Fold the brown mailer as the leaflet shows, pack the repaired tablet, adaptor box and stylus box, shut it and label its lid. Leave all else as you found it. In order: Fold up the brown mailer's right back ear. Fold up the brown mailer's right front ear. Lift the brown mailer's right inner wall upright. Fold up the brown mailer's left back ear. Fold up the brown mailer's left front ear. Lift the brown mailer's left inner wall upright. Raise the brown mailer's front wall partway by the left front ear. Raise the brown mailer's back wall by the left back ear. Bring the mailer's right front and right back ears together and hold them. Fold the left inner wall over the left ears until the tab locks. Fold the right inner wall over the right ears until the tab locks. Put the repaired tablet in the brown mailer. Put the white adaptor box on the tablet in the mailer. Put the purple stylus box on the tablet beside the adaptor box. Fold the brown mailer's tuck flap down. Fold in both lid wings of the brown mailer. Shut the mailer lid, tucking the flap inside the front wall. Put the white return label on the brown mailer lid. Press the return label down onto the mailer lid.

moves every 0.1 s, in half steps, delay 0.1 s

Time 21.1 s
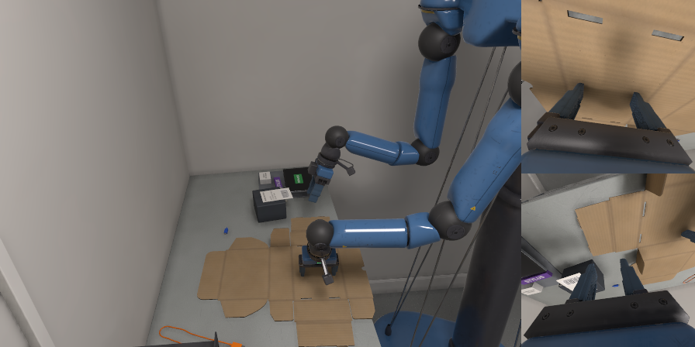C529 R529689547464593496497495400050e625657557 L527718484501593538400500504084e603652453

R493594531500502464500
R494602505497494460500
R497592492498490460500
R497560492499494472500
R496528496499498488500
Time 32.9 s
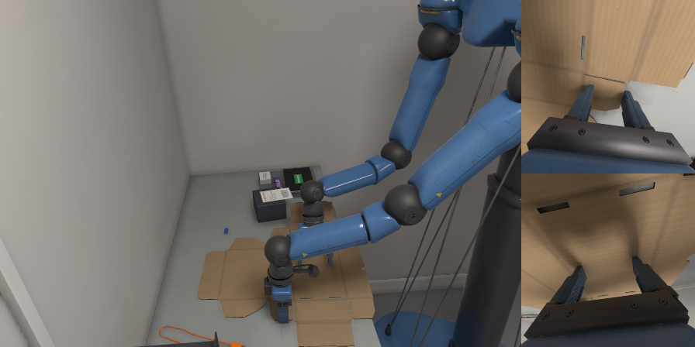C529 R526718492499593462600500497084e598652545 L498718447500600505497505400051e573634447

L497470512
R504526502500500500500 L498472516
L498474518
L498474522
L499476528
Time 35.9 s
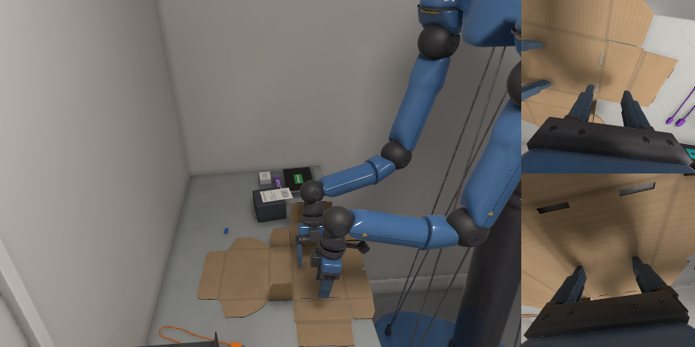C529 R526718492499592462600500497084e599652545 L531702450486599506496506400050e617656449

L585534466499500490500
L573544474500500484500
L562552481500502480500
L539540490500502484500
L517522494501500492500
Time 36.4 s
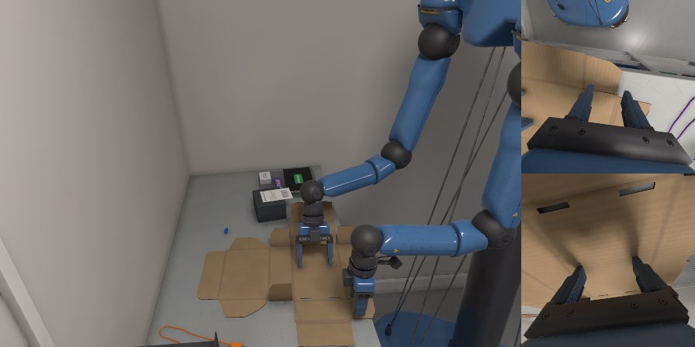C529 R526718492499592462600500497084e599652545 L550713443499600506496506400050e629657449

hold
hold
hold
hold
L498522502
L501538506
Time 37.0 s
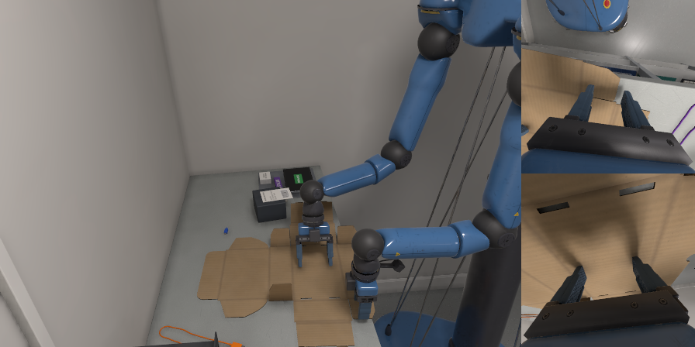C529 R526718492499592462600500497084e599652545 L551716443500600506497506400050e630657449

L501530506
L499514508
L497506510
L497504512
L497494510
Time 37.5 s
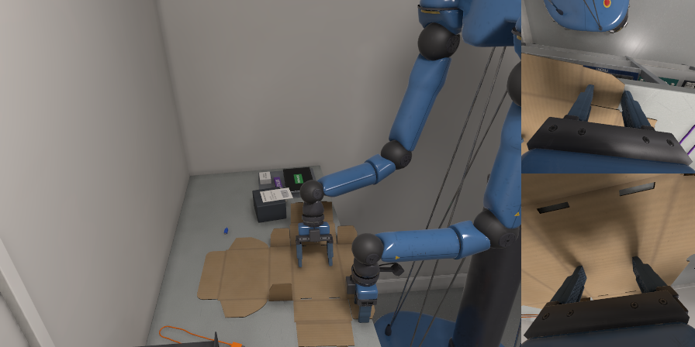C529 R526718492499593462600500497084e598652545 L552719445500600505497505400051e631657449

L497484508
L497476510
L497470512
L498468516
L496472521
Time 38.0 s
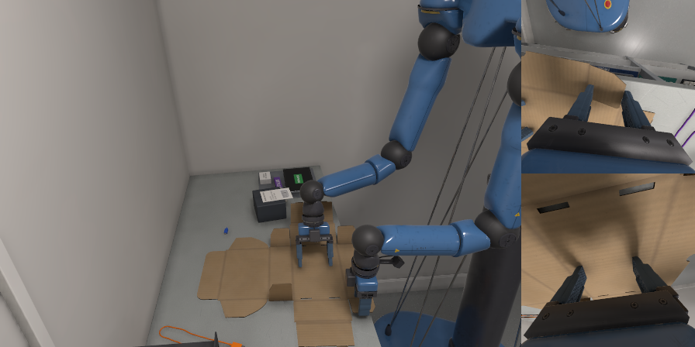C529 R526718492499593462600500497084e599652545 L552713446499600505497505400052e631657449

L497474523
L497474528
L499472540
L498470555
L499480564
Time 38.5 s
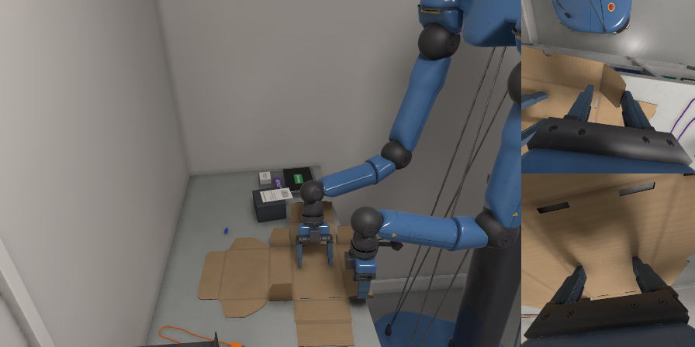C529 R526718492499593462600500497084e598652545 L552704454499600505497505400051e631657449

L498494569
L497514567
L497532563
L498546557
L497558547
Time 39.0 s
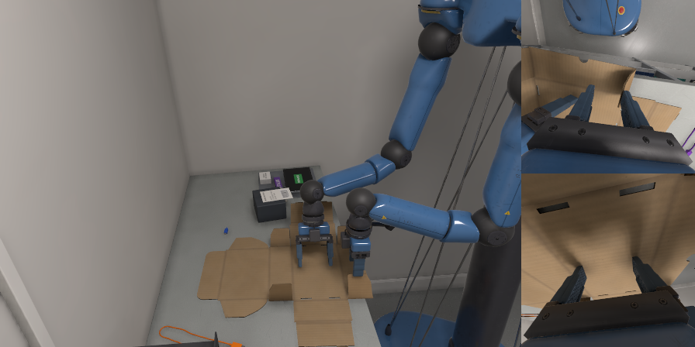C529 R526718492499592461600500497084e598652545 L553704472500600505497505400049e629657450

L496560537
L495554529
L496534517
L496506504
L495466494
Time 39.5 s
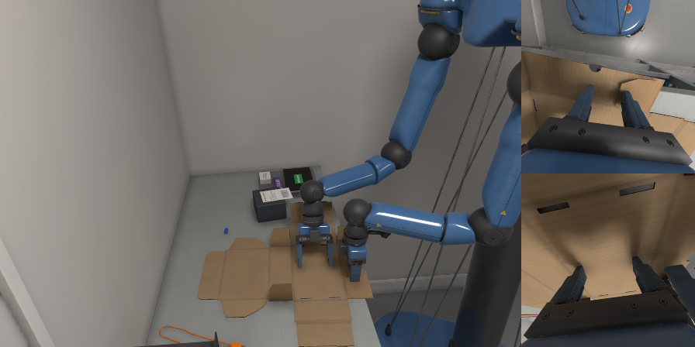C529 R526718492499592462600500497084e599652545 L553716479500600506497506400050e628657451

L496432482
L496424460
L489434439
L467456423501498506500
L444478416501494512500
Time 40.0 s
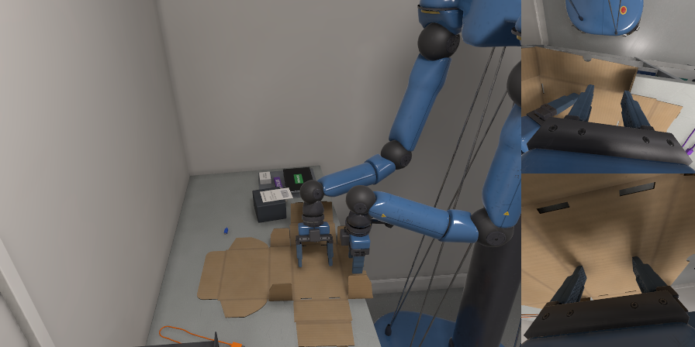C529 R526718492499592462600500497084e598652545 L551699469499600507497507400050e628657450

L436498413499494512500
L436512411497496508500
L438524410496498504500
L442530412
L446534412496500498500
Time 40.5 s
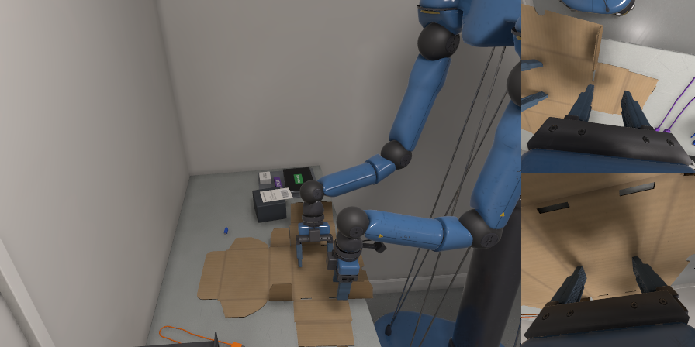C529 R526718492499592462600500497084e599652545 L535701445490599506500506400050e620656448

L448540415497502494500
L457550424499504490500
L469554435500506486500
L481538458501504488500
L488518481
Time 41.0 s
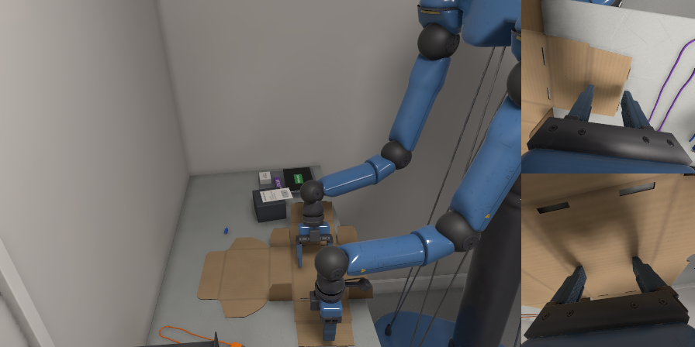C529 R526718492499593462600500497084e599653545 L525713425500600506497506400050e602651441

L493508495500502498500
hold
hold
hold
L496522500
L496538502
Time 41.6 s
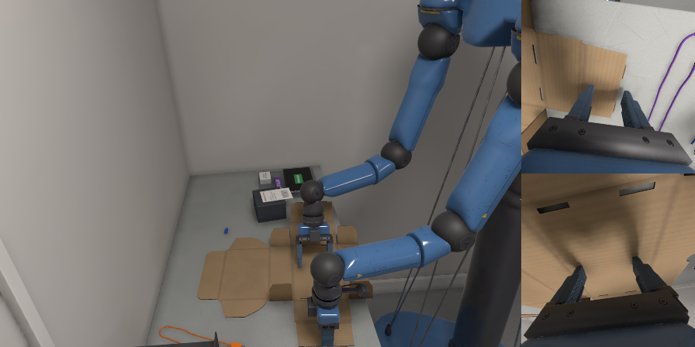C529 R526718492499592462600500497084e599652545 L524714424500600506496506400050e601651440

L496530504
L497516506
L497508510
L498504514
L497498512
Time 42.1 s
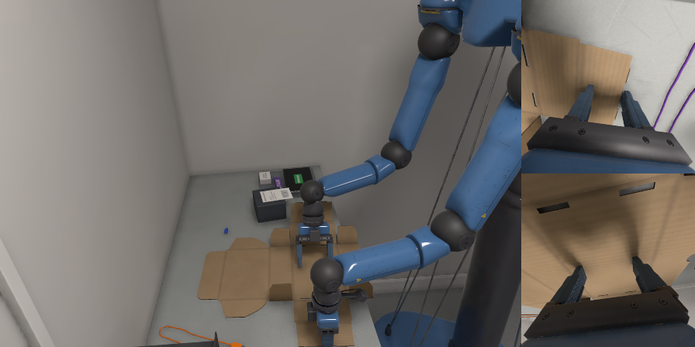C529 R526718492499592462600500497084e598652545 L524719425500600506496506400051e600650441

L497488508
L497480510
L497474512
L498472516
L496470521
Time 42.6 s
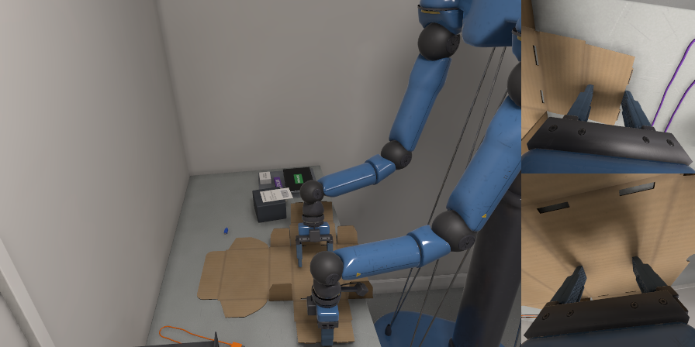C529 R526718492499593462600500497084e599652545 L524714427500600505496505400052e602651442

L497470527
L497470530
L498474536
L499476542
L497482547
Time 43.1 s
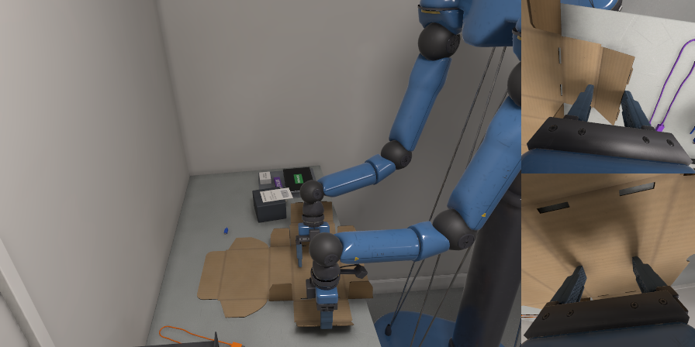C529 R526718492499593462600500497084e598652545 L525705433500600504497504400051e602652444

L497490545
L497502545
L498512538502502502460
L497522512502500514460
L494530487499500524460
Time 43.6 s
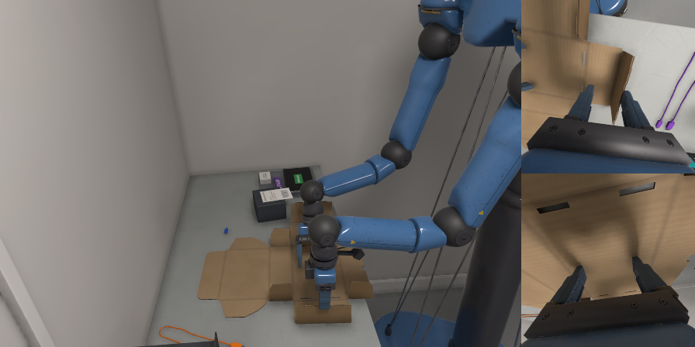C529 R526718492499592462600500497084e598652545 L525701443499600504496504400050e604652447

L495536474497500530460
L495544472497500530471
L496546480500500518500
hold
hold
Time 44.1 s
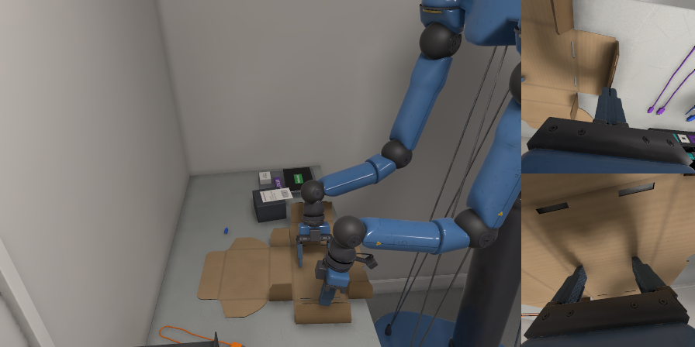C529 R526718492498592461600501497082e598652545 L525701438474597500496499400000e617655447

L496548498
hold
hold
L566554531502500502500
L636560565503500508500
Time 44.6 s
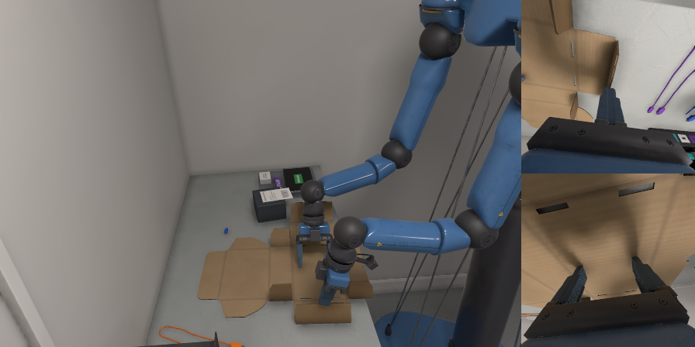C529 R526718492498592461600500497082e598652545 L525701439473596500496499400000e617656447

L688564577500500504500
R498502496500502500500 L419474463500500500500 B500500500
R500502498
L371458444
hold
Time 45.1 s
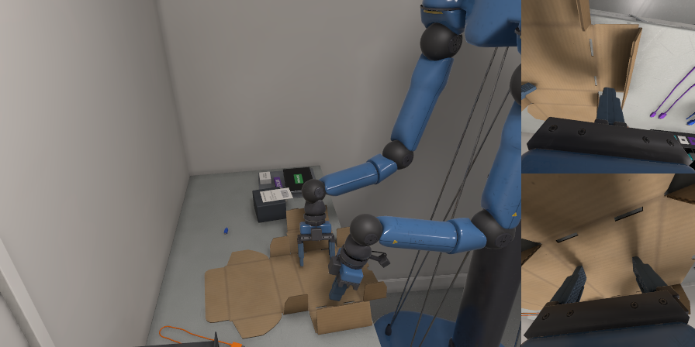C529 R526718491499592461600500497084e599653545 L527701441471596502496501400000e623657448

hold
hold
hold
hold
hold
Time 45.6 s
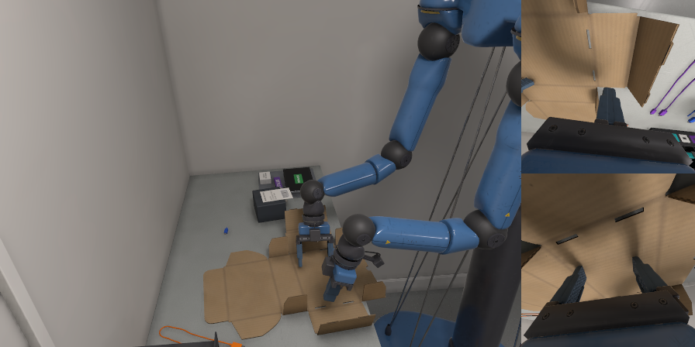C529 R526717492498592461600500497084e599653545 L528701441471596501496500400000e624657448

R496490500 L510488481510494501540
R500478498502498500500 L528470465520490502540
R513484488502490500500 L539476455526486499540
R524494477502480500500 L542492449528484495540
R529502473502476500500 L542500447527484493537
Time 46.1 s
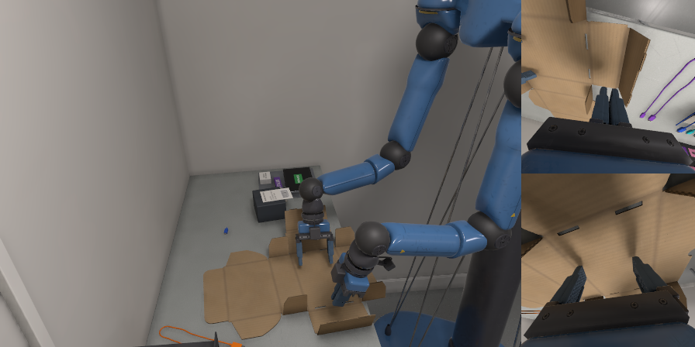C529 R527715490501593462600500502084e599653545 L534697433470595514505516401014e626657447

R523506475502478500500 L537506451526486495500
R512516484500486500500 L519522476514490496500
R504524496 L504536504
R500526502 L498542518496500498500
R500524504 L498540518492500499460
